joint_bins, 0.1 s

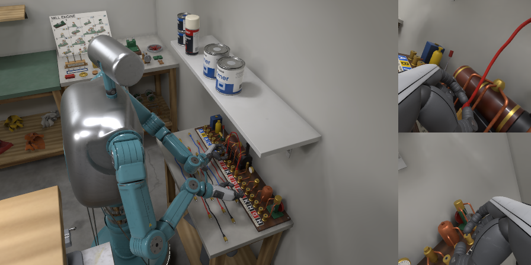R joints 0 40 -29 123 145 60 -32, 488 -268 117, 82 38 -42, 42 -91 0, 10, tips 18 29 106, 18 64 108, 7 44 74. L joints 44 -7 -81 56 139 85 0, 575 -15 60, 91 -26 -33, -31 -95 -8, 2, tips 18 -34 107, 20 -56 108, 7 -45 63. Torso joints 316. Base. Camera -4 -961 1131, 31 70 -65, 93 -38 3

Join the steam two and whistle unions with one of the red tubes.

128 128 128 128 128 128 128 26 128 128 128 128 128 128 128 128 128 128 128 128 128 128 128 128 15 128 128 128 128 128 128 128 128 128 128 128 128 128
